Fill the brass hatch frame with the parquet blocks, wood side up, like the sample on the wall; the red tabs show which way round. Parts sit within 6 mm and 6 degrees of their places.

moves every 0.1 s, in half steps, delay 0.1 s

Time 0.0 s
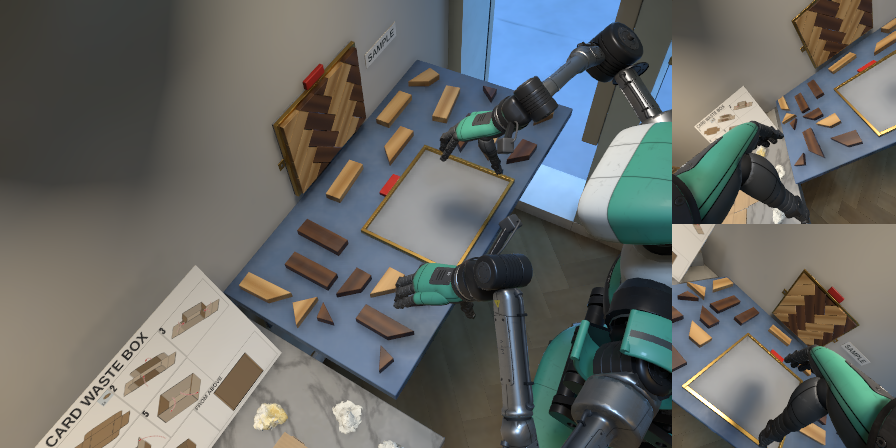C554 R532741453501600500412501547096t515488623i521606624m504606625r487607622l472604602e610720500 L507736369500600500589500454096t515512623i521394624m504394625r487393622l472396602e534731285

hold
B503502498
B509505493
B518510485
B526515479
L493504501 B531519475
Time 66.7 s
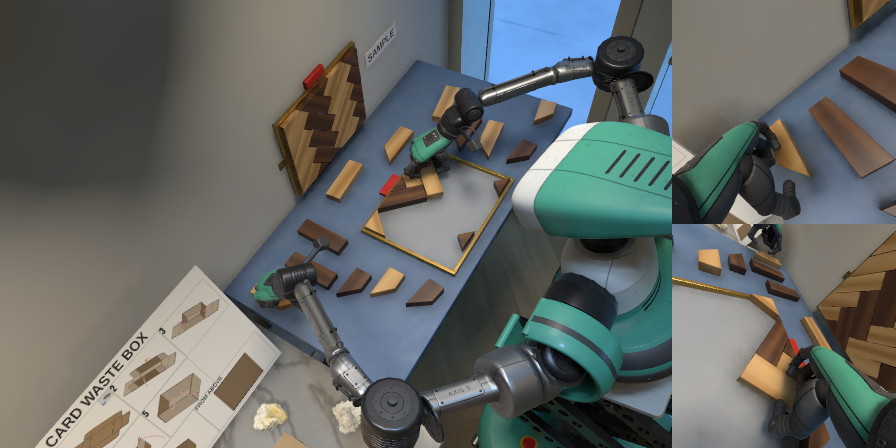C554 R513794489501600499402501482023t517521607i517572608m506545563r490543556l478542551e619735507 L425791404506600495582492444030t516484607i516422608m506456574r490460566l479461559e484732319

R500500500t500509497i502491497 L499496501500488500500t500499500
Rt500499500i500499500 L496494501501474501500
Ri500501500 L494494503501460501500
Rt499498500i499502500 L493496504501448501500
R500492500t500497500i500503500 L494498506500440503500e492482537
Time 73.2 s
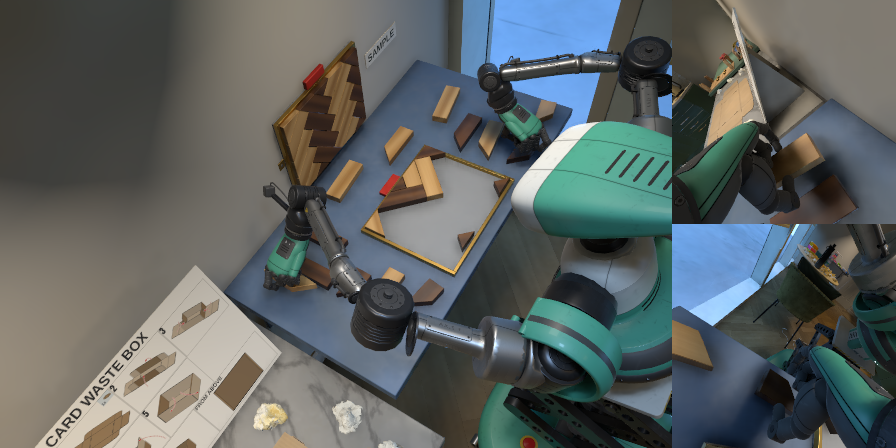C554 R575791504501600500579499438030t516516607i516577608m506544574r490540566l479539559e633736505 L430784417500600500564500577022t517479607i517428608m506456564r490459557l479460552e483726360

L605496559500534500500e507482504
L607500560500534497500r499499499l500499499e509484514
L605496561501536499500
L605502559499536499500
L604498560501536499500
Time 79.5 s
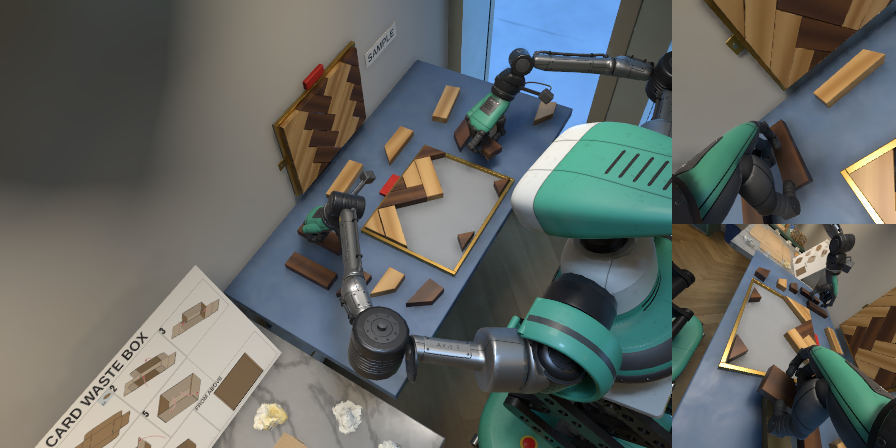C554 R550785501501600499414501449023t517521607i517572608m506545562r490542556l478541551e649743500 L451790445508600495582491443030t516484607i516422608m506457574r490460566l479461559e480729349

R467498496500572500500
R469498495501574501500
R469500495501574501500
R467500496501574501500
R467498496500572500500e461472517
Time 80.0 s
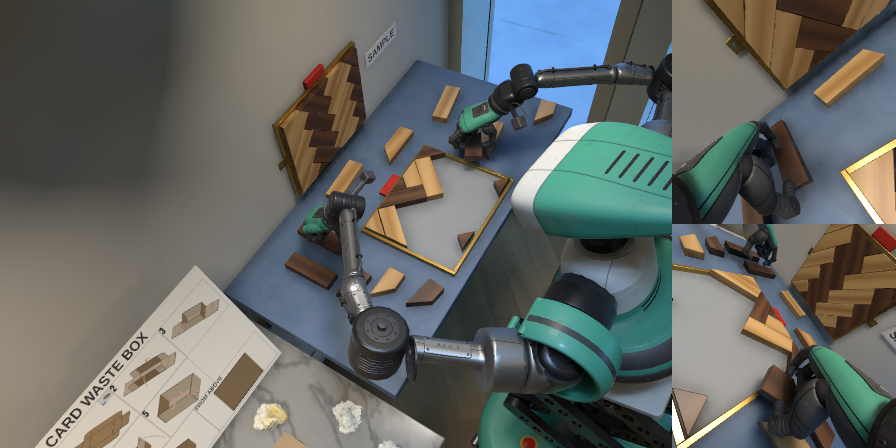C554 R541785501501600499401501513023t517521607i517572608m506545562r490542556l478541551e650744499 L451790445508600495582491443030t516484607i516422608m506457574r490460566l479461559e480729349

R466500495500572500500e449458520 Le500496500
R467500496500574500500e435450520
R469500497500574500500e424448518
R467500496500574500500
R467504496500574500500
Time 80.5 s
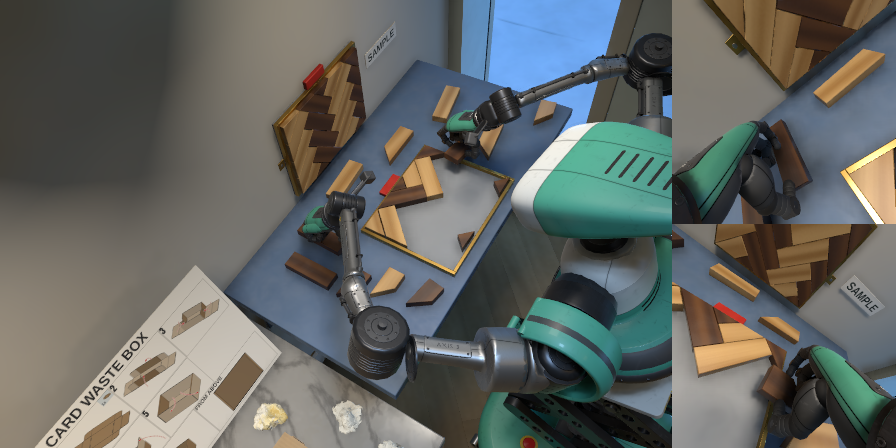C554 R533785500501600499430501572023t517521607i517572608m506545562r490542556l478541551e635733504 L451790445508600495582491443030t516484607i516422608m506457574r490460566l479461559e480729349

R470506496500568500500
R473510496500560500500e414466496
R480510497500546500500
R486508497500532500500
R493504499500516500500t500517493i503483494r500501499l500501500
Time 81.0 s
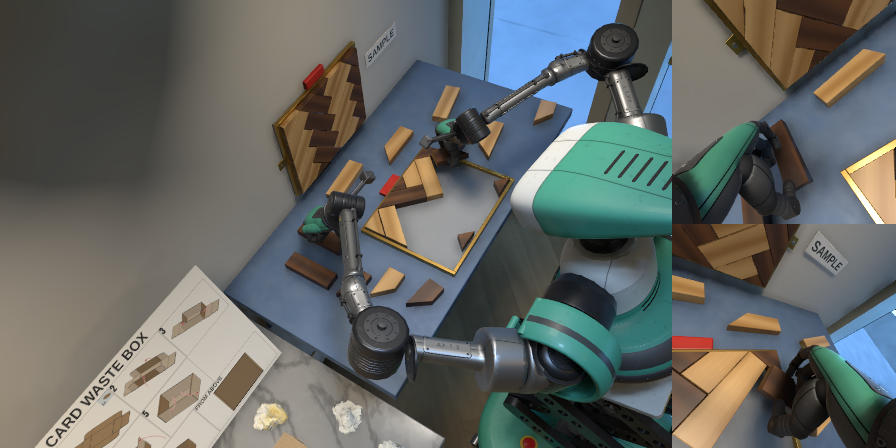C554 R526787499501600499476501597023t517521607i517572608m506545562r490542556l478541551e612724504 L451790445508600495582491443030t516484607i516422608m506457574r490460566l479461559e480729349

R497502500500506500500
R500500500500502500500
hold
hold
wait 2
R503506503501500496500 L500506497501500501500
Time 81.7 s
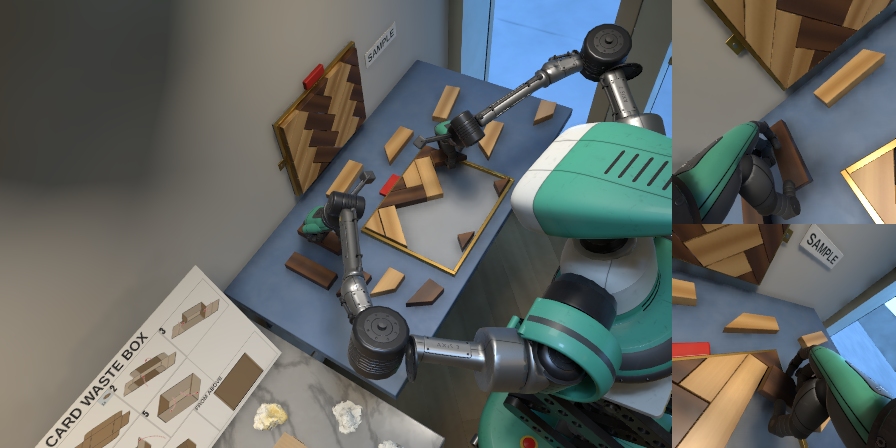C554 R525788499501600499481501598023t517521607i517572608m506545562r490543556l478542551e608723504 L451790445508600495582491443030t516484607i516422608m506457574r490460566l479461559e480729349

R504512504503500494500 L500514494500500503500
R503518503503500494500 L500518497
R501518501 L501516499
R503518500 L501510499
R501514499 L501506499
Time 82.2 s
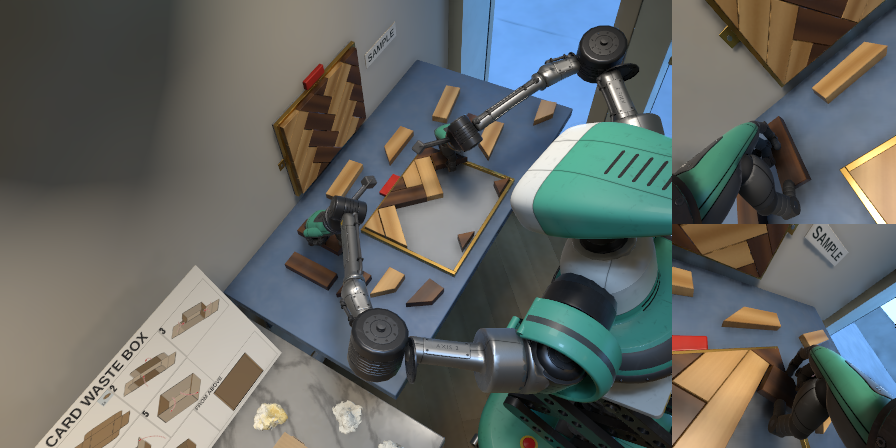C554 R526792500504600501481500598023t517521607i517572608m506545562r490543556l478542551e607724504 L450793444506600495582492443030t516484607i516422607m506457574r490460566l479461559e480730348

R499506501 L508504494
R494502506 L517504489
R496500507 L521502484
R496500507 L521502484i499500501
R497500506 L514494489
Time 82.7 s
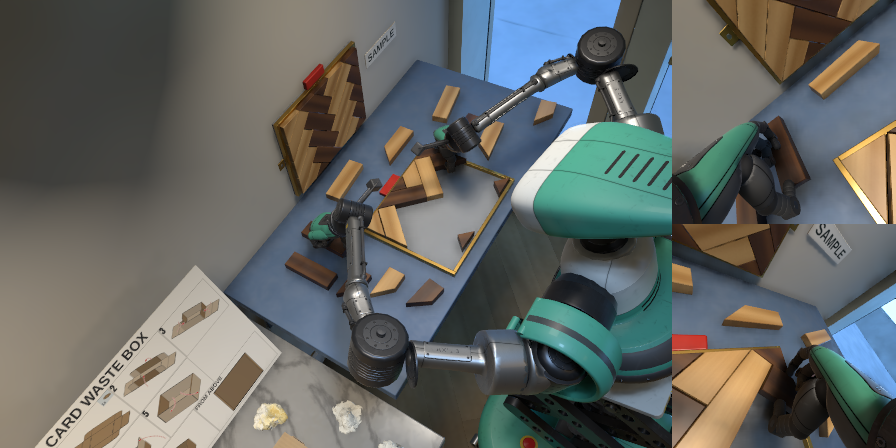C554 R525793501504600501481500598023t517521607i517572608m506545562r490543556l478542551e606725504 L454793442506600495582492443030t516484607i516422607m506457574r490460566l479461559e480730346

R497500503 L507488496500498500500
L499488501500488500500
L494492503500474500500
L493496504499460501500
L494498506499450504500e506486542
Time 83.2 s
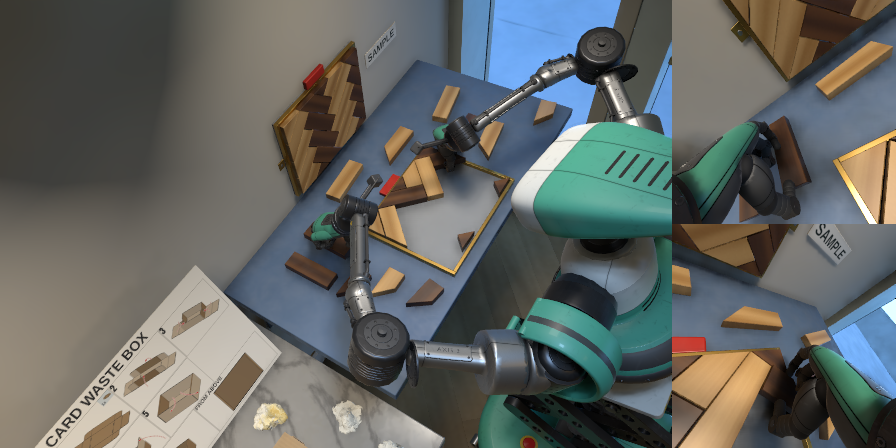C554 R525793502504600501481500598023t517521607i517572608m506545562r490543556l478542551e606725504 L454791441506600496588493454030t516484607i516421608m506457574r490460566l479461559e480729346

Re499494499 L493500507499442504500e509484551
L492500506499438504500e510492558
L492498506499436504500e512498562
L492500506499436504500e515500562
L492500509500436503500e516506564
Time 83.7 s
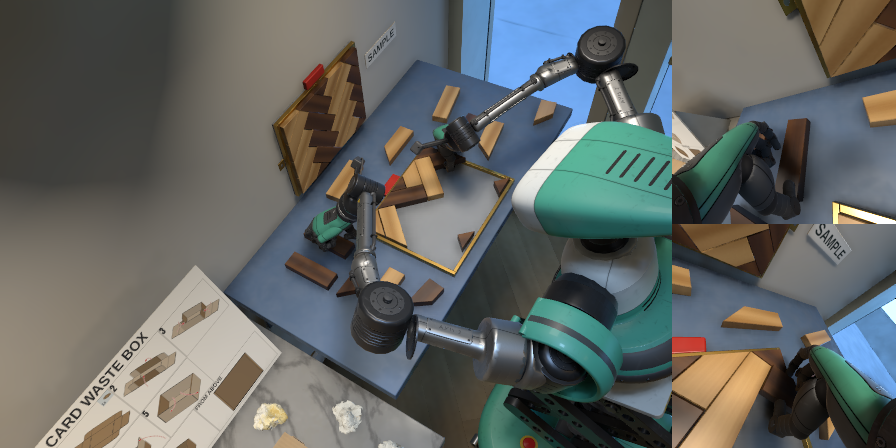C554 R525793502504600501481500598023t517521607i517572608m506545562r490543556l478542551e606724504 L452791443504600499600496507030t516484607i516421608m506457574r490460566l479461559e482727359

L492498509501434504500e519508563
L492500506499434504500
L492498506499436504500
L493498507499442504500
L493500507499448504500
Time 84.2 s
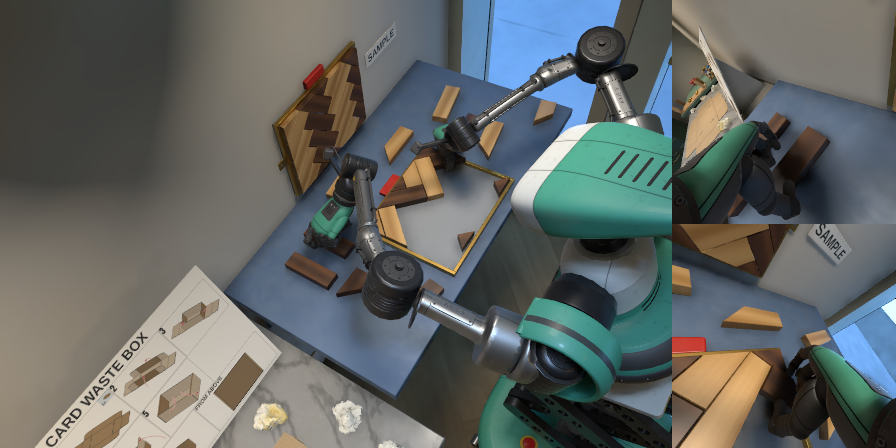C554 R525793502504600501481500598023t517521607i517572608m506545562r490543556l478542551e606724504 L450791445501600501579499562030t516484607i516421608m506457574r490460566l479461559e488730376

L494500506500460503500
L496500501501474501500
L497500500500486500500
L499500501500494500500
L499500501499498501500
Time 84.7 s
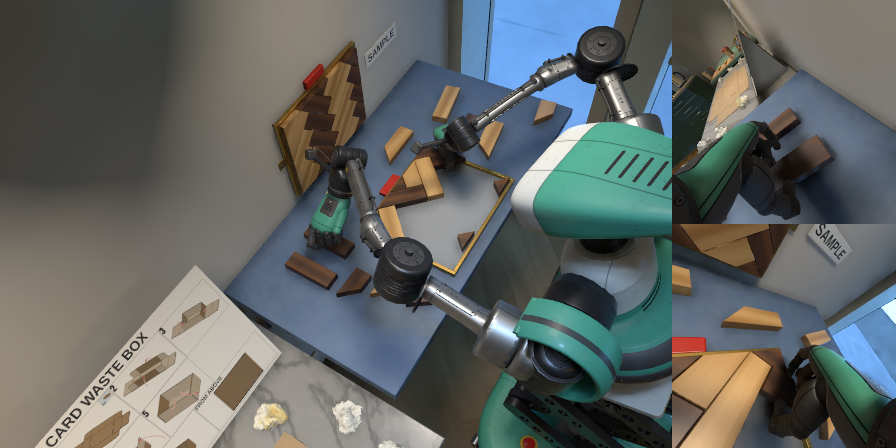C554 R525793502504600501481500598023t516521607i517572608m506545562r490543556l478542551e606724504 L449791446500600500559500581030t516484607i516421608m506457574r490460566l479461559e493735386

hold
L500500500500500500500
hold
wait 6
Rt500509497i501491497 L499506501t500499500i500502500
Rt500501500i500499500 L500512500500500497500t500496500i500505499m500500498r500500499l500499499
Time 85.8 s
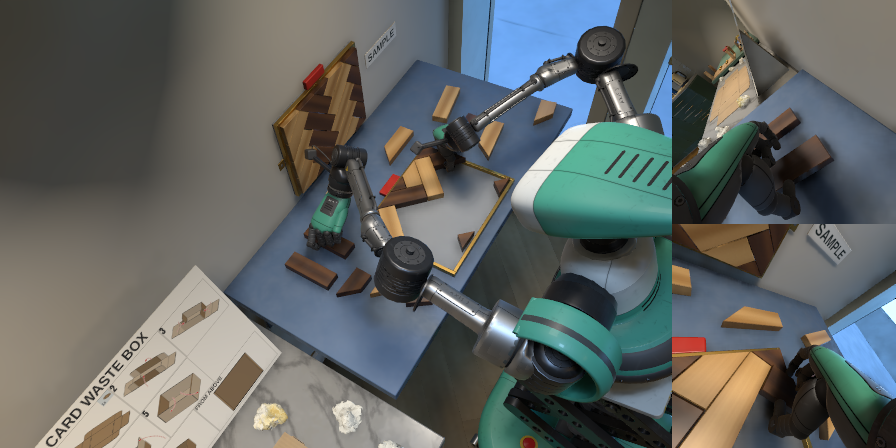C554 R525793502504600501481500598023t517521607i517572608m506545562r490543556l478542551e606724504 L449791446499600500559500581030t516484607i516421608m506457574r490460566l479461559e493735387

Rt500499500i500501500 L501518501t500499500i500502500m500499500r500501500l500499500
Rt500498500i500502500 L501518501t501495499i501504498m500500498r500500498l501499499
R500492500t499497500i500503500 L500514500t500502500i500498500m500500501r500500501l501500501
R501482504t499497500i500504500 L500506500
R503472520501490501500t499497500i499505500m500499504r500499504l501498502 L500502500
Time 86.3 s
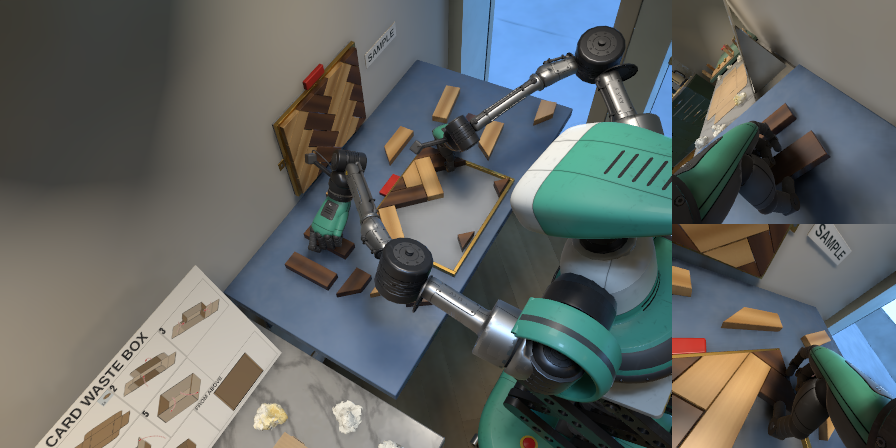C554 R524792502504600501481500598026t516518607i517574608m506545562r490543556l478542551e606724504 L449795446500600500559500581026t516481607i516425607m506456573r490460565l479461559e493737387

R506472534500480503500t500498500m500498507l500499503
R506482528499484501500i499501500m500499509r500498507l501498506
R503492511m500499507l500500504
Rm500500505r500500504l500500502
Rr500500502l500500502
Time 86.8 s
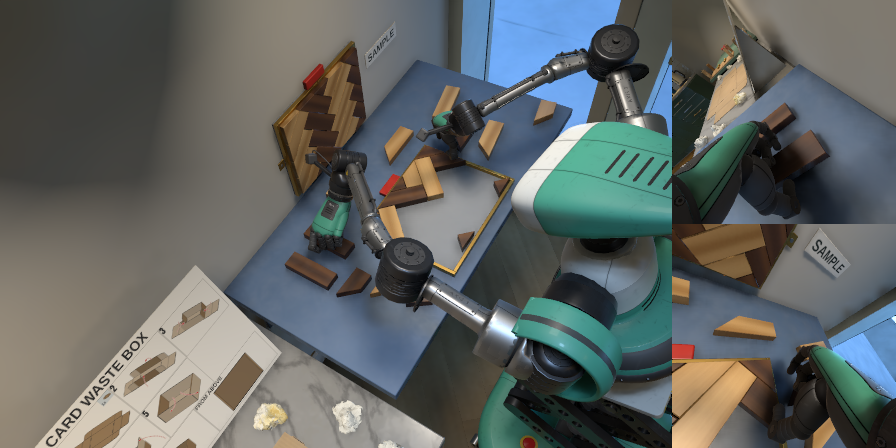C554 R525788507503600501472500596030t516516607i516578608m506543572r490541563l478540556e613725505 L449795446500600500559500581029t516484607i516423608m506456574r490460566l479461560e493737387

Ri500500499r500500502 L501498499
hold
R501500501r500500502l500500501
hold
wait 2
R504502524500488500500l501499501 L500500500t501494499i501505500
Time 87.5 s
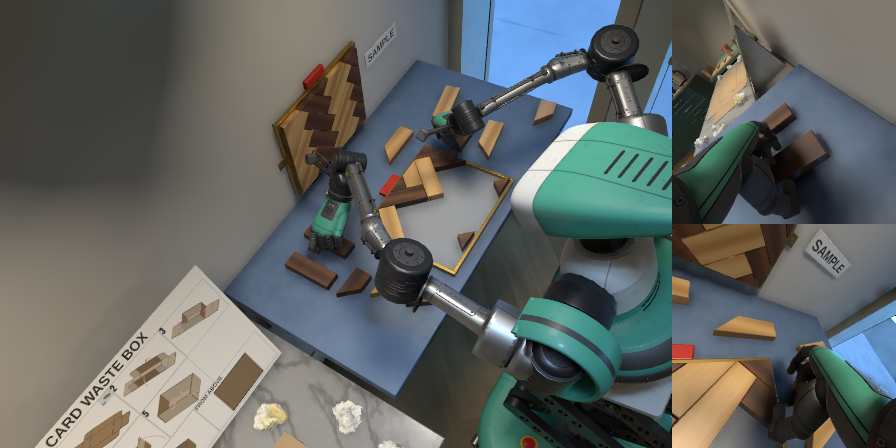C554 R525788507503600501472500596030t516516607i516577607m506543574r490541566l478540559e613725505 L449795446500600500559500581029t516484607i516423608m506456574r490460566l479461560e493737387

R507502549500474500500 L501502499
R512502579499458501500e567526504 Li501505500
R514500600500448503500e575532501 Lt500501500i500501500
R515498619500440503500e569534498 Lt500496499i501506498m500500499r500500499l500500499
R517504626499434501500e548530497 Lt500489497i501512495m500500497r500500497l500500497
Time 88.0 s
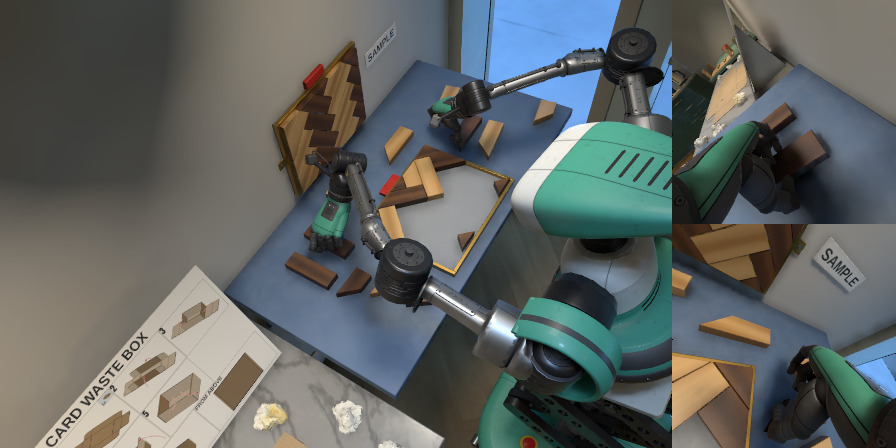C554 R527789522503600501447501585030t516516607i516577607m506543574r490541566l479539560e625730505 L449795446500600500559500581023t517480606i517427608m506456574r490460566l479461560e493737387

R515506621499436501500 Lt501484495i502516493
R515508607500444503500 L500498500i502515494m500500497r500500497
R511506583501458504500 L500490500t502483495i503517494m500500497r500500497l501499498
R508506558501472504500 L500478500m500500497l501499498
R503506531500484503500 L500466500t501483494m500500497r500500497l501499498
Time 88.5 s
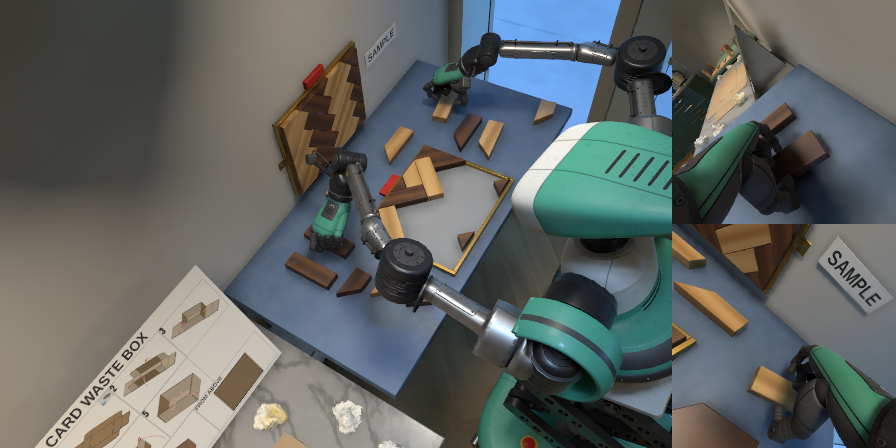C554 R532791551502600500412502547030t516516607i516577607m506543574r490541566l479539560e629735506 L449795446500600500559500581022t517479607i517428607m506456570r490460562l479460556e493737387

R502502513501492501500 L501458499500502500500i503516493m500500497r500500497l500500498e503474497
R501500504 L511460503500514500500
R501498501500500500500 L524466507500528500500m500500497r500499497l500500498
L540474511500544500500
L551482514500558500500
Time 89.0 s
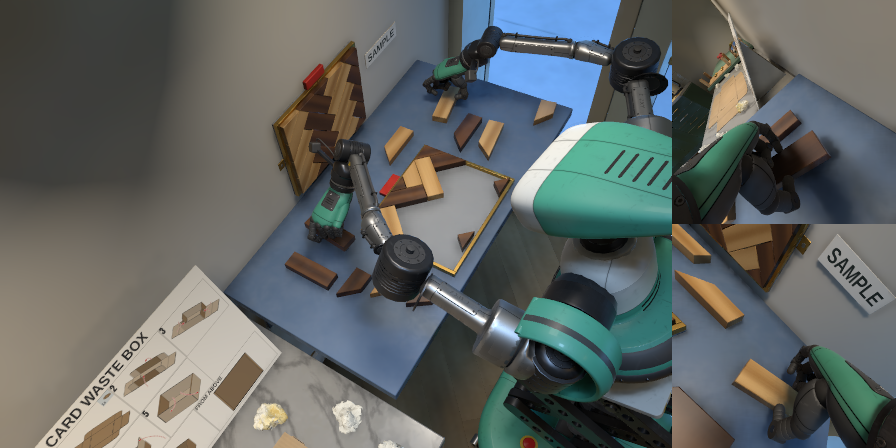C554 R532792555501600500408501540030t516516607i516577607m506543574r490541566l479539560e628736506 L451786447500600500567500575022t517479607i518428608m506456566r490460559l479460553e492731384

L558490515500566500500m500499498r500499499l500499499e483468452
L562496516500572500500e485470455
L565500519500574500500e487478456
L565498519501574499500r499499499l500499499e485488458
L565498519500574497500e488488460
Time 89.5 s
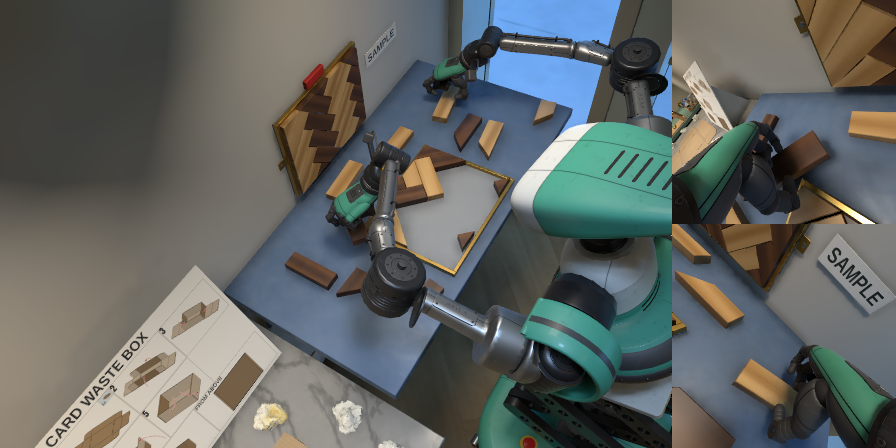C554 R532792555501600500408501540030t516516607i516577607m506543574r490541566l479539560e628736506 L466784451500600500597500523022t517479607i518428608m506455563r490458557l478459552e488723373

L565500516499574499500e490492465
L564496518501574499500e488498463
L564498518501574499500e488502466
L564500518501574499500e490506470
L562498519501574499500e491506475
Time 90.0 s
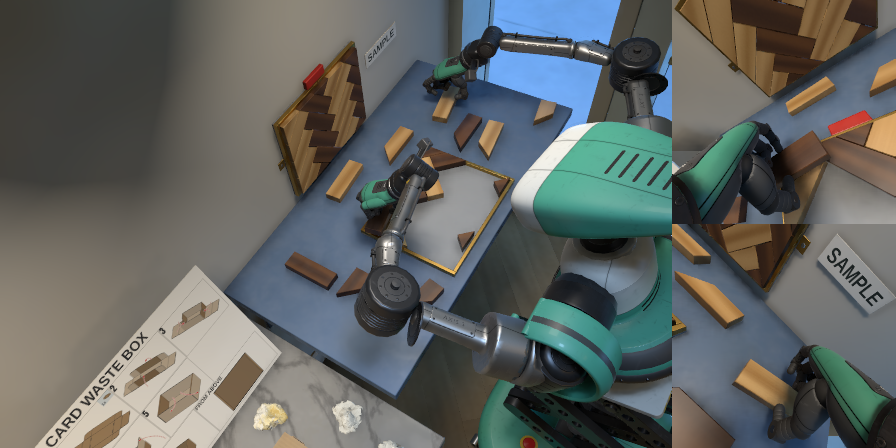C554 R532792555501600500408501540030t516516607i516577607m506543574r490541566l479539560e628737506 L483784456500600499590500456022t517479607i518428608m506455563r490458556l478458551e485722363

L565500519501574499500
L564504518501574499500
L558506518501568499500
L551508517501560499500e494516497
L540510511501546499500
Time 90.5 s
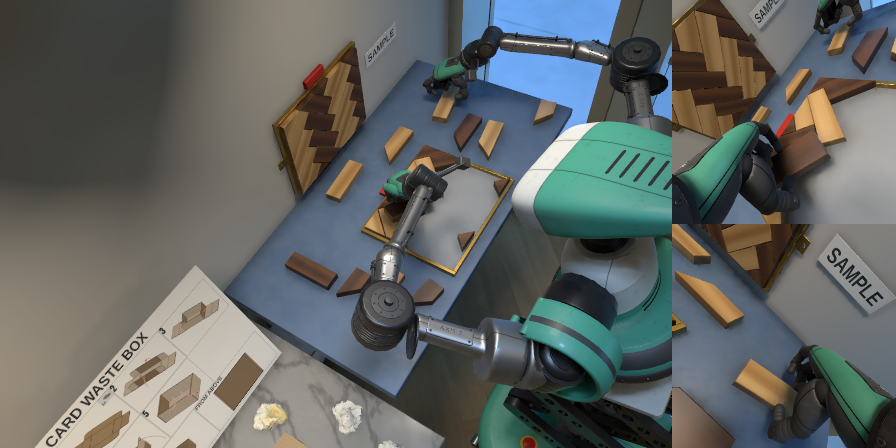C554 R532792555501600500408501540030t516516607i516577607m506543574r490541566l479539560e628736506 L500784461500600500544500410022t517479607i518428608m506455563r490458556l478458551e483725359

L527508507501532499500
L513504504501516499500
L506502503500506500500
L503500500499502499500
hold
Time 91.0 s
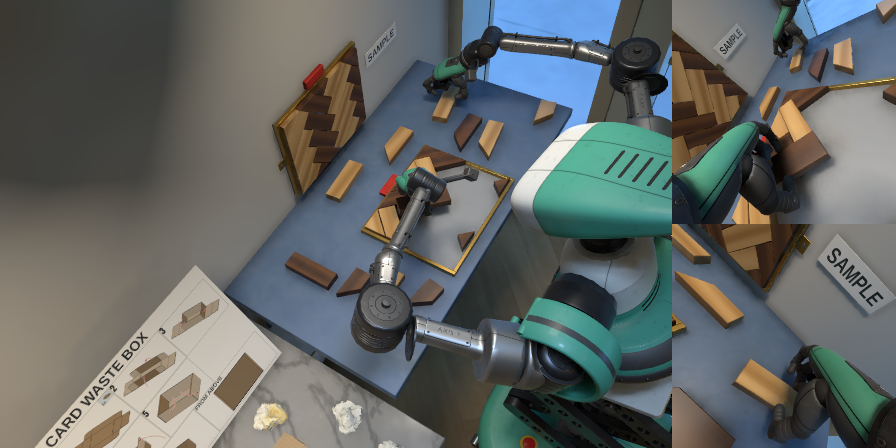C554 R532792555501600500408501540030t516516607i516577607m506543574r490541566l479539560e628737506 L506786463500600500519500402022t517479607i518428608m506455563r490458556l478458551e482728360

hold
L500500500
hold
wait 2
R503506497 L499506501501500499500
R503514494 L497514503503498497500
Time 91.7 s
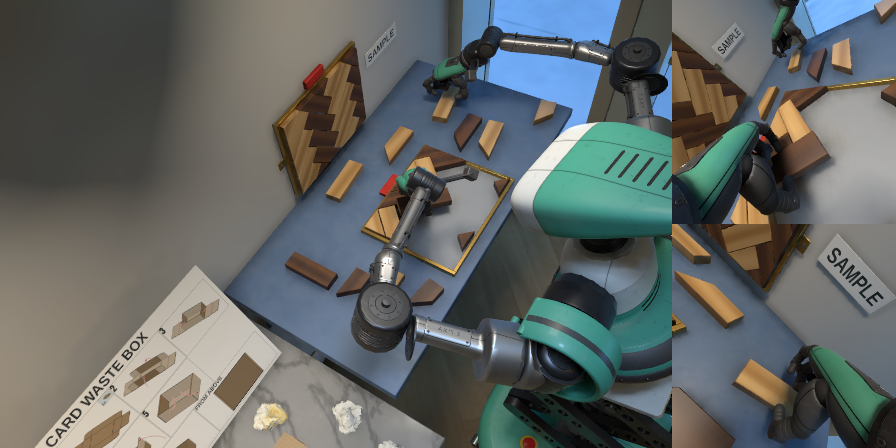C554 R532792555501600500408501540030t516516607i516577607m506543574r490541566l479539560e628737506 L506787464501600500518500402022t517479607i518428608m506455563r490458556l478458551e482728360

R503520497 L496520501
R501518499 L499522501
R500514500 L500520500
R500508500 L500516500
L497508500
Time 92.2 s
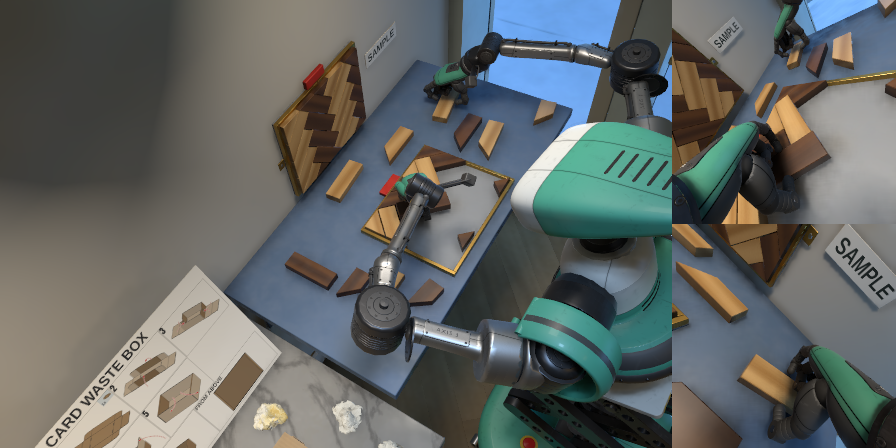C554 R533796555501600500409501540030t516516607i516577607m506543574r490541566l479539560e628738506 L506792464502600501519500402022t517479607i518428608m506455563r490458556l478458551e482731360

L496504501
L496500504
L496498504
hold
L497500500
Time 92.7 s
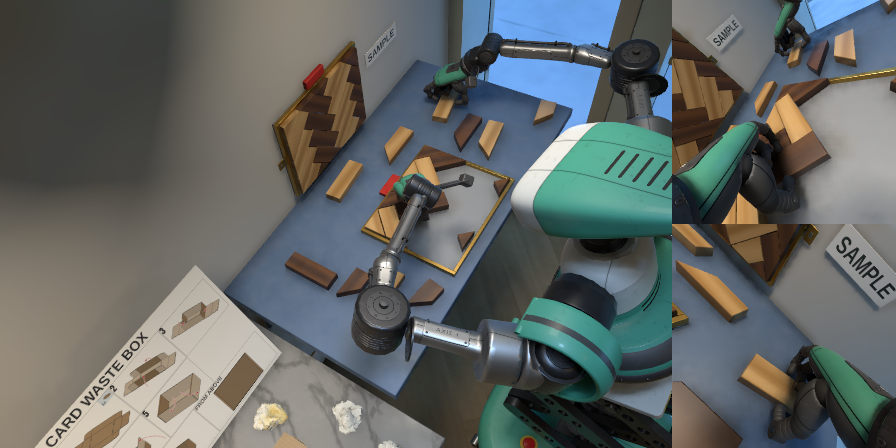C554 R533796555501600500408501540030t516516607i516577607m506543574r490541566l479539560e628738506 L505793465502600501519500402022t517479607i518428608m506455563r490458556l478458551e481732361

hold
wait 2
R499502499t501504499i501495500 Lt501491497i501509497
L500500500t500499500i500501500
Rt501505499 Lt500501500i500499500
Rt500504500i500495500 L500498500t500502500i500498500
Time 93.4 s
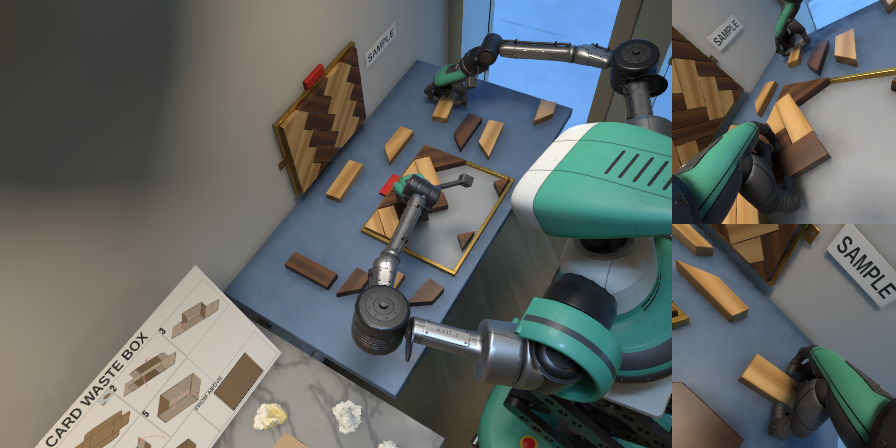C554 R533797555501600500409501540024t516519606i517573607m506543574r490541566l479539560e628738506 L504793465502600501519500402023t517480607i518429608m506455563r490458556l478458551e481732360

Rt500499500i499500500 L500492500t499503500i499497500e503490503
Rt500504499i501494498m500500499r500500498l500500499e501492499 L500482497500502500500t499503500i499496500m500500501
Rt501511497i502489496m500500497r500500497l500500497 L494474492500512500500t499503500i499495500m500501505r500502503l500500503
Rt501516496i503485494l501500497 L486472483500526500500m500500506r500502506l501502505
R500490500m500500497r500500497 L476478471500542500500m500500506l501503506
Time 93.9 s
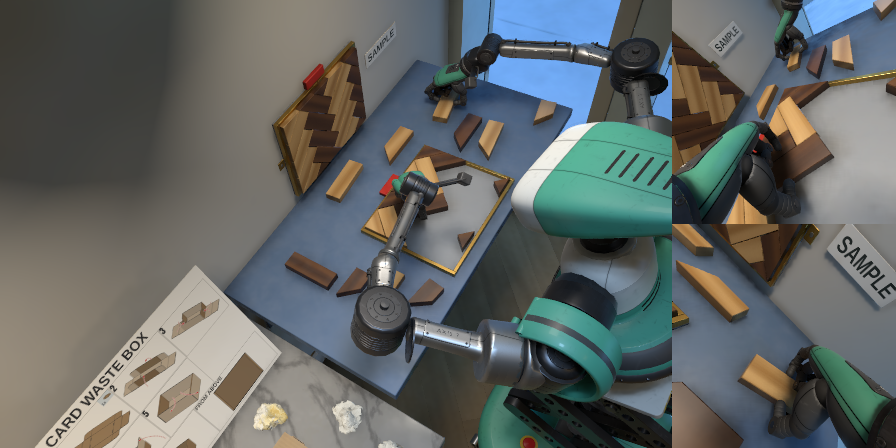C554 R533797555501600500408501540022t517520606i517572607m506543572r490541564l479539558e628737506 L504789464502600501513500401029t516484607i517423608m506456566r490459558l478458552e482730359

R500478500t501517495i502483494m500500497r500500497l501501497 L469484461500554500500m500500506l500502503
R500464500t501518494m500500497 L463490455501562501500m500501505r500500502l500500502
R501458496m500500497r500500497 L461496454501566501500r500500502l500500502
R498460476500496500500t502518493m500500497r500500497l500500498 L460498452499568501500m500500502
R498466451500488500500 L460500452499570501500r500500502e497528494
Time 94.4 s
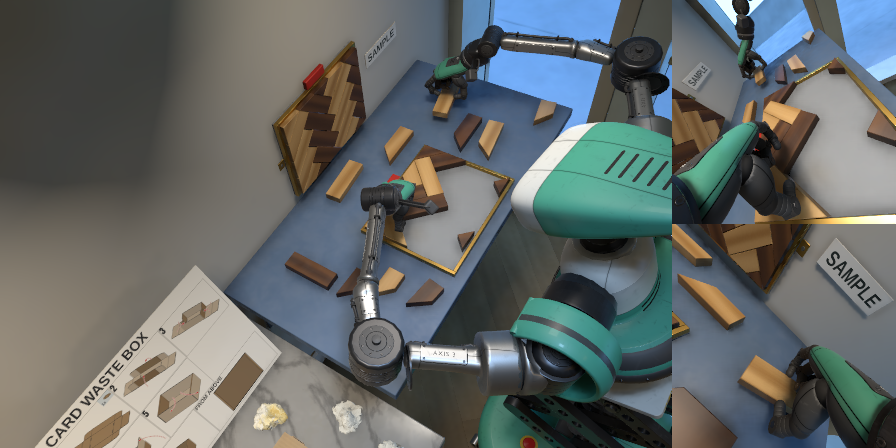C554 R533790554501600500408501540022t516520607i517571608m506543567r490541560l479540554e628736506 L495786453501600500462500407030t516484607i517422608m506457573r490460563l478460558e479738349

R495474422500482500500i503483492m500500497r500501497l500500498 L460500452500572500500r500500502l501500501e499520504
R495482400499478499500 L460500452500570500500
R495490383499472499500e524502493 L461498451500570503500
R493496376500470500500m500501499r500501499l500501499e523500494 L461500451500570503500r500500501
R495500371500470500500e516500496 L460500452499570501500
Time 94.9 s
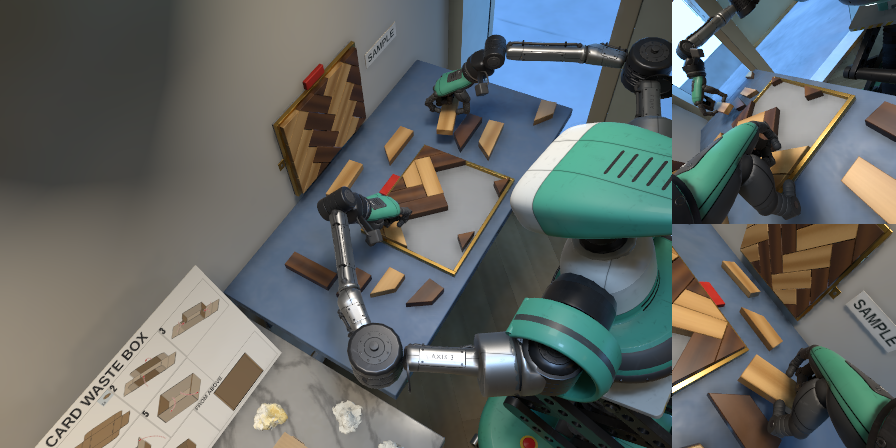C554 R531785530501600501402501521022t517520607i517571608m506543564r490541557l479540552e635736505 L484786440500600500415500448030t516484607i517422608m506456574r490460565l479460559e478744349

R493502370499470499500e507500499 L460502452497570503500
R493502370497470500500m500501499r499501499l500501499e500498500 L460500452497570503500i499501500
R493504373497470500500 L459500451497570503500
R493508381499472499500 L460502452499570501500
R495512394499476499500 L460506452500570503500e504480521
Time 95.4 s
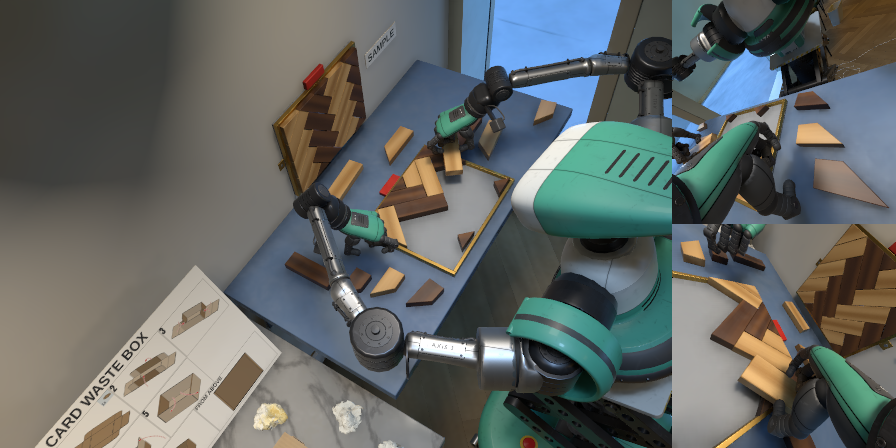C554 R528785496501600501400501495023t517520607i517571608m506545563r490543556l478542551e636736504 L474786427500600501400500508030t516484607i516423608m506456574r490460566l479460559e479744357

R496510418497480500500 L463512455499566504500e504466516
R498508445497486500500 L467516459497558503500e506462511
R500506469 L474516469497544503500e504470510
R500504486 L481514479499530501500e503480506
L490508490499516501500e503488503
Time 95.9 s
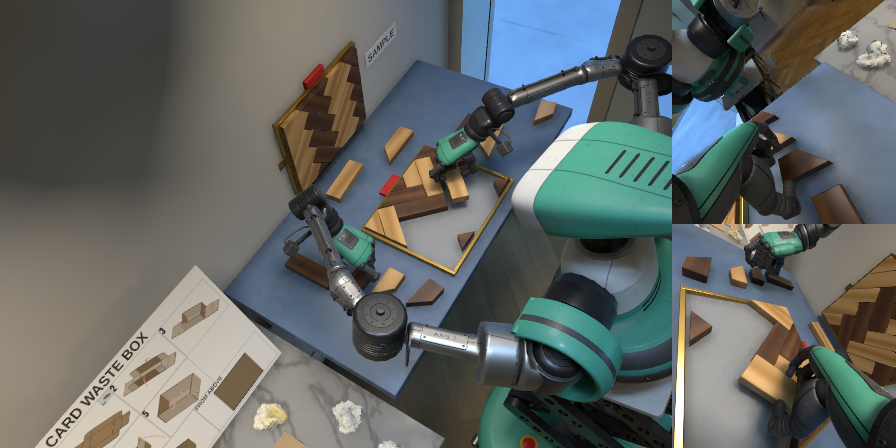C554 R527788480502600500402502482023t517521607i517571608m506545563r490543556l478542550e632734505 L465790417500600501417499555030t516484607i516423608m506456574r490460566l479460559e481737360

R499498499500498500500 L496504496499508501500e503490503
hold
hold
Rt499518494
hold
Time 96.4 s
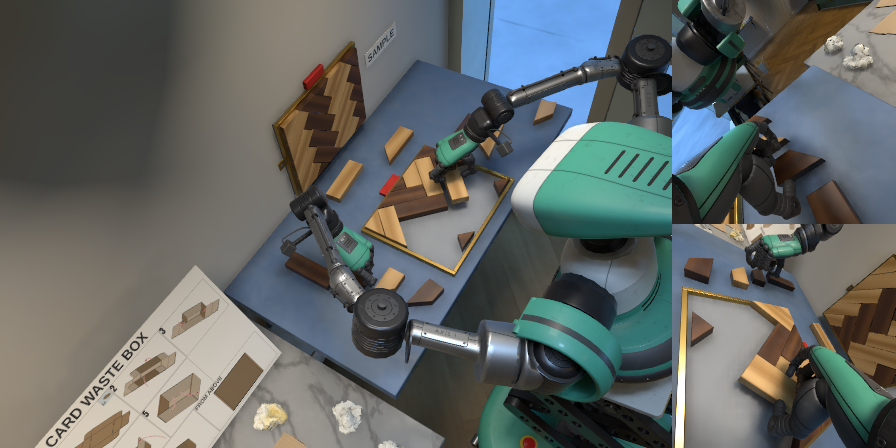C554 R527788480502600500402502481023t517521607i517571608m506545563r490543556l478542550e632734505 L464791416500600500420499560030t516484607i516423608m506456574r490460566l479460559e481735361

hold
R496504501494498503500 L506506497
R494508503492498506500 L508512494
R496510501 L506518497
R499512501 L503518500
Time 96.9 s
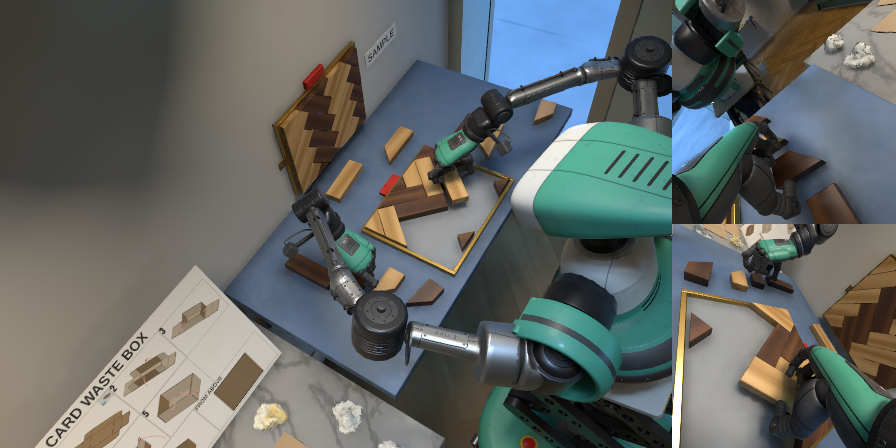C554 R526789480499600496402499480023t515521607i517571608m506545563r490543556l478542550e632735505 L465793416499600500420499560030t516484607i516423608m506456574r490460566l479460559e481736360

R500516500 L500514500
R500516500 L500508500
R500514500
R500510500
R499506501
